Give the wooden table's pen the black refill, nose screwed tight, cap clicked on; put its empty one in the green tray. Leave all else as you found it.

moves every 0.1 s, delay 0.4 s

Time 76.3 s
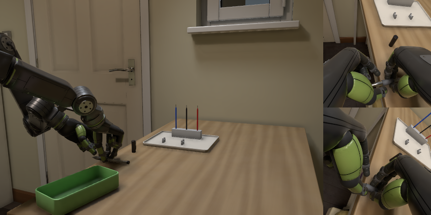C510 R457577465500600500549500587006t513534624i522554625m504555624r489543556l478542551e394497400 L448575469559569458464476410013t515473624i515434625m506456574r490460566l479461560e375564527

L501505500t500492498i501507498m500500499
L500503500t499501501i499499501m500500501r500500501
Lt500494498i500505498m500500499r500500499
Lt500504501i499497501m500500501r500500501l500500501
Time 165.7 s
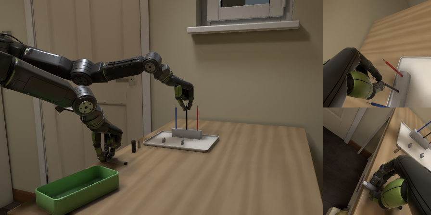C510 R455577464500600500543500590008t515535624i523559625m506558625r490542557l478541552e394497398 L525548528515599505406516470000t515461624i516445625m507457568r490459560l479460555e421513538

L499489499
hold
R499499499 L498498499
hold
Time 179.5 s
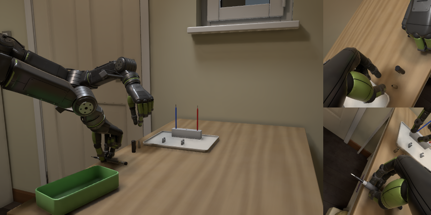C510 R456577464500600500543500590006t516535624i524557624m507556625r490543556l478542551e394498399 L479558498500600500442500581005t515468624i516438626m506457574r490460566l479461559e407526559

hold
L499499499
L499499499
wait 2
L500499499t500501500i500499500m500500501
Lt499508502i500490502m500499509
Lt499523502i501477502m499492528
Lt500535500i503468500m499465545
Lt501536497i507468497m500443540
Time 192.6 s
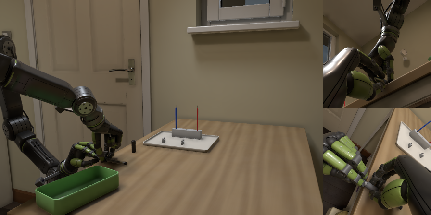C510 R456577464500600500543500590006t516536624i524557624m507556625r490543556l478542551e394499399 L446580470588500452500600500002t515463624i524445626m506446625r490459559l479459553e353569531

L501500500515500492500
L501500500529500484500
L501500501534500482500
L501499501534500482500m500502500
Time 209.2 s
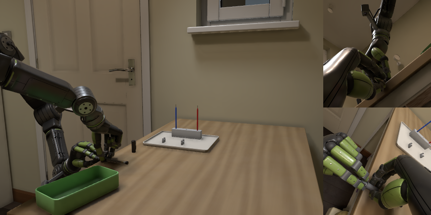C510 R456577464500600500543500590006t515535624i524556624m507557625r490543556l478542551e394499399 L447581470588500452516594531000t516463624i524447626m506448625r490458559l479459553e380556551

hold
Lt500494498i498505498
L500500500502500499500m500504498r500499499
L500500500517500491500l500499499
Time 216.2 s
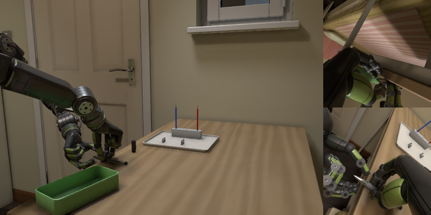C510 R456577465500600500543500590006t516535624i524557624m507556625r490543556l478542551e394499399 L446580470588501452540445573024t515473624i524434625m506434625r490460566l478461560e377545571

L498500498456501523500
L499500498456500523500
L499501498457500523500e494525468
L499500498457500523500
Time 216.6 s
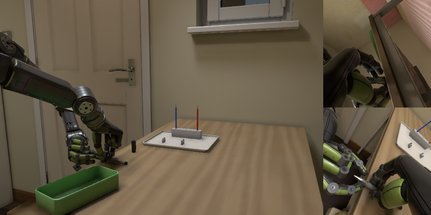C510 R456577465500600500543500590006t516535624i524557624m507556625r490543556l478542551e394499399 L446581471588501453547517587024t515473624i524434625m506434625r490460566l478461560e384541570

L499499497457500523500
L499500497456500524500
L500500498456499524500
L499500498457499524500e484515472
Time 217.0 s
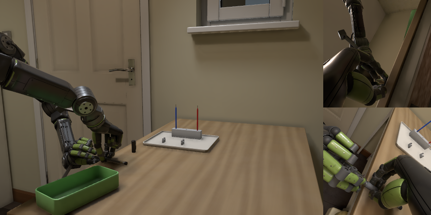C510 R456577465500600500543500590006t516535624i524557624m507556625r490543556l478542551e394499399 L446581471587500451525585546024t515473624i524434625m506434625r490460566l478461560e381553555

L499500498457499523500
L499499498457500523500
L499499499457500524500
L500499499456500524500e482507489
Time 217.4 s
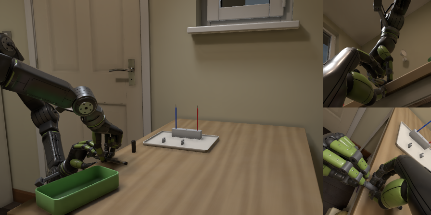C510 R456577465500600500543500590006t516536624i524557624m507556625r490543556l478542551e394499399 L446581470587500451495599491024t515473624i524434625m506434625r490460566l478461560e376560544

L501499499457500524500
L501498499457500524500
L501499499457500523500e484504497
L502499499457500523500
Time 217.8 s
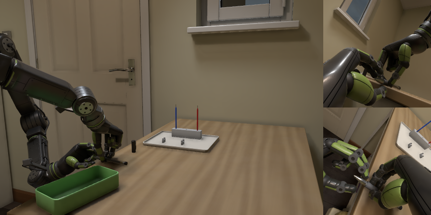C510 R456577465500600500543499590006t516536624i524557624m507556625r490543556l478542551e394499399 L446581470588499452461558429024t515473624i524434625m506434625r490460566l478461560e366566535

L502499499457500524500t500499500i500501500
L501499500457500524500t500496499i500502499m500502499r500500499l501500499e487501503
L501499501457500523500t500497500i500503500m500503500r500499500l501500500
L502500500457501523500t500497500i500501500m500502500l501500499
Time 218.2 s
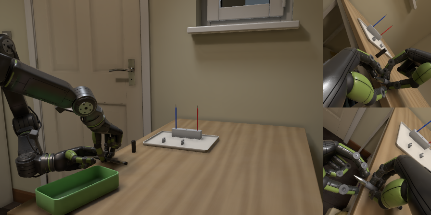C510 R456577465500600500543499590006t516536624i524557624m507556625r490543556l478542551e394499399 L446581469588499452452496412024t515473624i524434625m506434625r490460566l478461560e361567533

L502500499460501521500t500495499i500502500m500502499r500500497l500500498e497499510
L501499500476500513500t500500501i500501500m500501500r500501500l500499500
L500499500492500505500t500497499i500502499m500503499r500500499l500500499
Lt500501500i500500501m500500501r500500502l500500501
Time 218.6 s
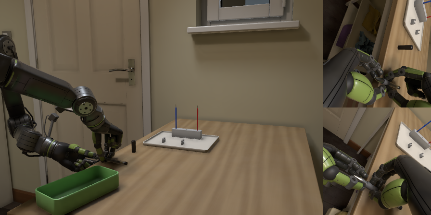C510 R456577465500600500543499590006t516536624i524557624m507556625r490543556l478542551e394499399 L447580469588499452470422445019t515470624i524436625m506436625r490459566l479461559e354568535

Lt500502501l500500501
Lt500499501i500503501m500503501
L501501501i500506500m500505500
L501502502t500495500i500507500m500505500
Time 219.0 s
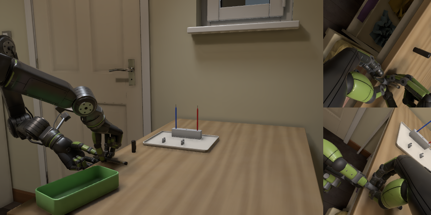C510 R456577465500600500543499590006t516536624i524557624m507556625r490543556l478542551e394499399 L447580469588500453480409464014t515467624i524438625m506438624r490460565l479461558e354568537

Lt500495500i500507500m500505500
Lt500495500i500507499m500505500
Lt500500499i500506499m500505500
Lt500498499i500503499m500501499
L500500500t500493498i499503499m500502498r500500499l500500499
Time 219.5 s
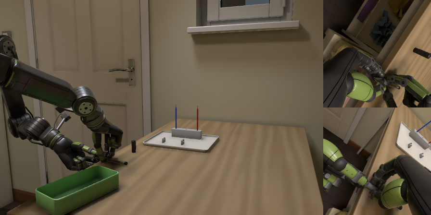C510 R456577465500600500543499590006t516536624i524557624m507556625r490543556l478542551e394499399 L447581469588500453480409464009t515466624i524442626m506442625r490460566l478461559e354568537

Lt501490498i499503499m500502498r500500497l501500497
hold
Lm499503499r500500497
Lr500500497l500500498
Li499504498l500500498
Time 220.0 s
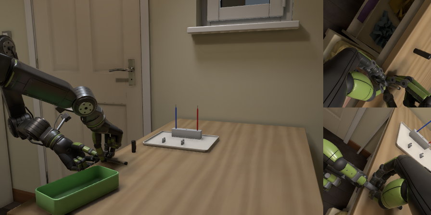C510 R456577465500600500543499590006t516536624i524557624m507556625r490543556l478542551e394499399 L447581470588500453480409464003t515465624i524447626m506445625r490460566l478461559e354568538

Lr500500497l500500498
L500500500503500499500l500499498
L500501500518500491500
L500501499534500482500t500492497r500499498l500499498
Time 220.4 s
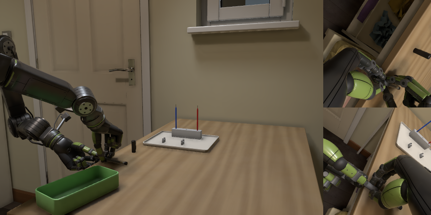C510 R456577465501600500543499590006t516536624i524557624m507556625r490543556l478542551e394499399 L447581470588500453480409464002t516463625i524447626m506446625r490460562l479461556e354568538

L500501499541500479500
L499501499542500478500e510500493
L499501499543500477500i498504499r499499499
L500501499542499477500
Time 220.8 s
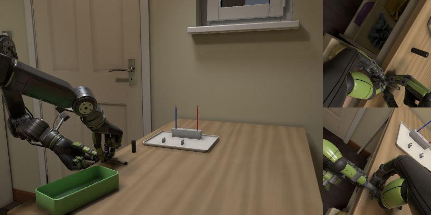C510 R456577465501600500543499590006t516536624i524557624m507556625r490543556l478542551e394499399 L447581470588500452472419448001t516464625i524448625m506446625r490460559l478460553e354568535

L500501499542499478500e517498498
L499502499542500478500
L500502500542500478500
L500501499539500479500
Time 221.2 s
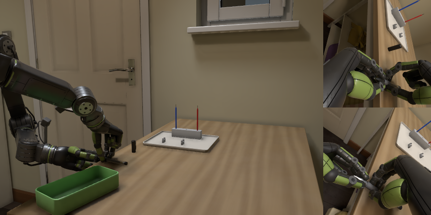C510 R456577465501600500543499590006t516536624i524557624m507556625r490543556l478542551e394499399 L447581470588500452454470416001t516462624i525447626m506447625r490459558l478459552e357568533

L500501499525500487500
L500501500509500495500
hold
hold
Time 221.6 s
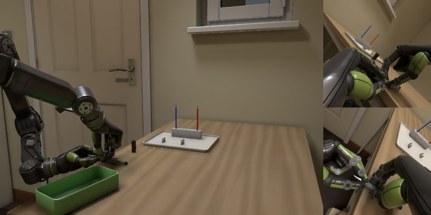C510 R456577465501600500543499590006t516536624i524557624m507556625r490543556l478542551e394499399 L447581470588500452456540419000t516461624i524445626m506447625r490459557l478459552e364567533

L500500499518500491500e510496505
L500500500536500482500
L501500501541500478500
L500500500541501477500t500497499i499505498m501501499r500499500
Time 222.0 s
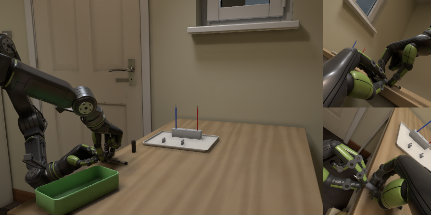C510 R456577465500600500543499590006t516536624i524557624m507556625r490543556l478542551e394499399 L447581470588499452463561430000t516461624i524445626m506447625r490459557l478459552e367566534

L500500500542500478500r500499501l501500501e519487522
L500500500542500478500
L500500500541501478500r500500502
L500499500541501478500
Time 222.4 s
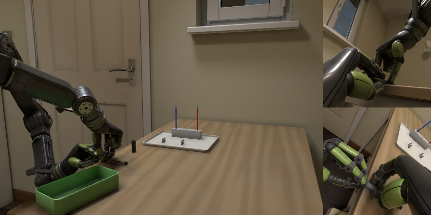C510 R456577465500600500543499590006t516536624i524557624m507556625r490543556l478542551e394499399 L447581470588500452480591463000t516461624i524446626m506446625r490459557l478459552e372564538

L500499500541500478500
L500499500539500479500e512477531
L500500501524501487500t500495499
L500500500508501495500m500502499r500500499
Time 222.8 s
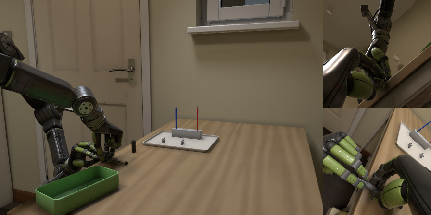C510 R456577465500600500543500590006t516536624i524557624m507556625r490543556l478542551e394499399 L447581470588500452518593533001t516462624i525446626m506446625r490458559l479459553e381555552

hold
hold
L500500500517500491500t500494498i498505498m500503499r500500499
L500500500535499482500l500500499
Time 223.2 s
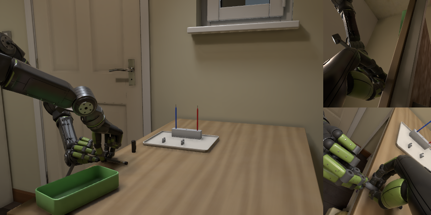C510 R456577465500600500543500590006t516536624i524557624m507556625r490543556l478542551e394499399 L447581471588500452537564568001t516462624i525446626m506446625r490458559l479459553e384549560

L500499500542499478500
L500500500542500478500r500499499
L501500501542500478500
L501500501542500478500
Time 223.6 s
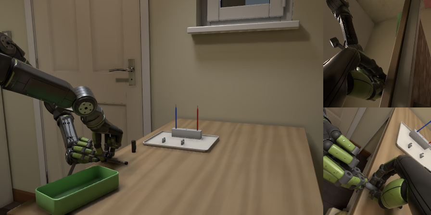C510 R456577465500600500543499590006t516536624i524557624m507556625r490543556l478542551e394499399 L447581471588500452543545578000t516461624i524446626m506446625r490458559l479459553e385545565

L500500500542500478500
L500500501542500478500
L501500502542499478500e485521485
L502500502539498480500
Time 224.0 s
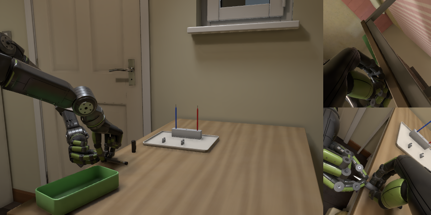C510 R456577465500600500543500590006t516536624i524557624m507556625r490543556l478542551e394499399 L447580471588500452546475585000t516462624i524446626m506446625r490457558l478459552e382541572

L502500502524498488500
hold
L502500502501499500500
hold
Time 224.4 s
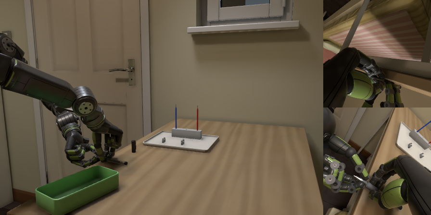C510 R456577465500600500543499590006t516536624i524557624m507556625r490543556l478542551e394499399 L447580470587499451531423555001t516462624i524446626m506446625r490457558l478459552e376548569

L502501502503499499500
L501501501517499491500
L501500501532499483500
L501500500539499480500e505513474
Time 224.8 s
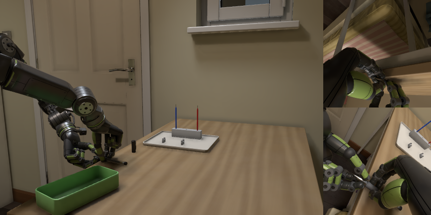C510 R456577465500600501543499590006t516536624i524558624m507556625r490543556l478542551e394499399 L447580470588500452521410538001t516462624i524446626m506446625r490457558l478459552e376550565

L501500500540498479500
L500500500540498479500
L500500500540499478500
L500499500540499478500
